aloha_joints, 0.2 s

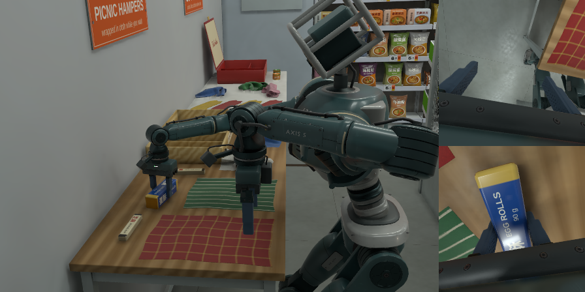R joints 74 15 -73 54 71 -90 -40, 596 -126 25, 0 0 -100, 98 -22 0, 46. L joints 46 117 -29 130 118 -93 24, 247 406 237, 0 0 -100, 0 -100 0, 110. Torso joints 358. Base. Camera 170 1281 706, 15 -93 -34, -99 -14 -4
[0.807, 2.048, -0.499, 2.264, 2.051, -1.629, 0.411, 1.00, 1.295, 0.264, -1.281, 0.950, 1.231, -1.579, -0.704, 0.42, 0.358, 0.000, 0.000, 0.000]

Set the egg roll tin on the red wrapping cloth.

[0.809, 2.050, -0.501, 2.265, 2.052, -1.628, 0.410, 1.00, 1.311, 0.274, -1.272, 0.981, 1.237, -1.608, -0.684, 0.38, 0.358, 0.000, 0.000, 0.000]
